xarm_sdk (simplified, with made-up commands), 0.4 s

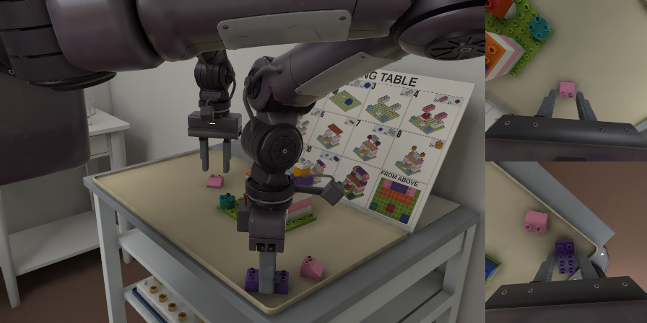R 337 -199 26, 0 0 -100, -73 -68 0, 42. L 504 153 54, 0 0 -100, -62 79 0, 37. Base. Camera -60 -610 422, 60 72 -35, 77 -64 0
right.set_servo_cartesian([337.0, -198.6, 26.2, 179.9, 0.0, -47.2])
right.set_gripper_position(327)
left.set_servo_cartesian([504.5, 153.4, 53.6, -179.9, 0.1, -141.9])
left.set_gripper_position(288)
base.move(0.0, 0.0, 0.0)

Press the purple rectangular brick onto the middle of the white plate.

right.set_servo_cartesian([337.7, -198.8, 25.8, 179.9, 0.1, -47.2])
right.set_gripper_position(18)
left.set_servo_cartesian([504.5, 153.6, 53.5, -179.9, 0.1, -141.9])
